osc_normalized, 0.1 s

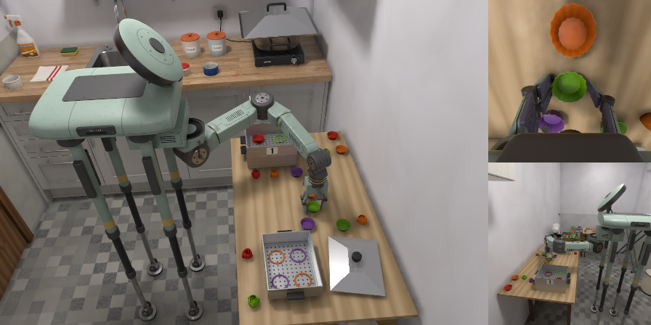R 706 -109 144, 0 0 -100, 100 2 0, 65. Base. Camera 429 -1138 1311, 0 75 -66, 100 -4 -4

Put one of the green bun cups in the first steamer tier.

[0.000, 0.005, -0.002, 0.000, 0.000, 0.000, 0.10, 0.000, 0.000, 0.000]
